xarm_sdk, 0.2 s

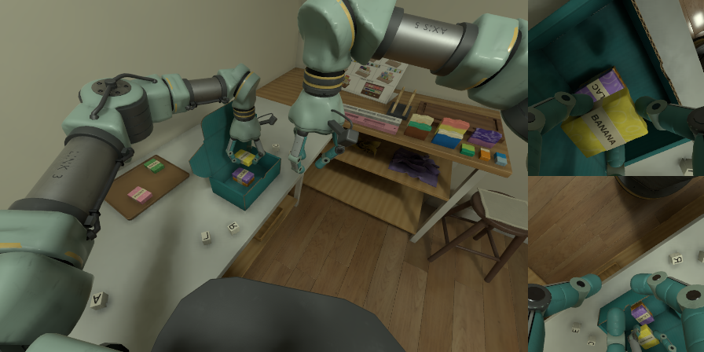R 452 -8 1083, 0 0 -100, 0 100 0, 32, tips 0 -24 146, 21 12 146, -21 12 146. L 624 173 924, 0 0 -100, -40 -92 0, 46, tips 0 28 146, 27 -16 146, -28 -16 146. Base. Camera 107 16 1371, 70 14 -70, 19 -98 0
right.set_servo_cartesian([452.2, -8.3, 1082.9, 180.0, -0.2, 179.8])
right.set_gripper_position(189)
right.move_thumb(0.0, -23.8, 146.2)
right.move_index(20.6, 11.9, 146.5)
right.move_middle(-20.6, 11.9, 146.5)
left.set_servo_cartesian([623.7, 172.7, 923.7, -179.9, -0.1, -23.4])
left.set_gripper_position(273)
left.move_thumb(0.0, 28.0, 145.5)
left.move_index(27.5, -16.1, 146.2)
left.move_middle(-28.1, -16.4, 145.8)
base.move(0.0, 0.0, 0.0)

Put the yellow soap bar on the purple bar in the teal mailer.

right.set_servo_cartesian([452.3, -8.2, 1082.7, 180.0, -0.1, 179.8])
right.set_gripper_position(190)
right.move_thumb(0.0, -23.6, 146.1)
right.move_index(20.9, 11.5, 146.3)
right.move_middle(-20.9, 11.5, 146.3)
left.set_servo_cartesian([627.8, 183.6, 871.9, -179.9, 0.0, -23.4])
left.set_gripper_position(184)
left.move_thumb(0.0, 25.7, 145.2)
left.move_index(11.6, -12.7, 141.2)
left.move_middle(-12.2, -13.3, 140.8)
